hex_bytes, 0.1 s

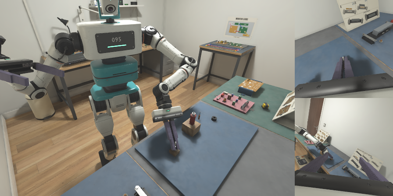R -344 205 464, 95 15 -28, -24 -22 -94, 128. L 113 510 426, 20 64 -74, -96 0 -26, 6. Base. Camera 560, 0 53 85, 100 1 0

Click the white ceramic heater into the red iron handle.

80080080080080080000083C7FA7C6800800800FFF800800800
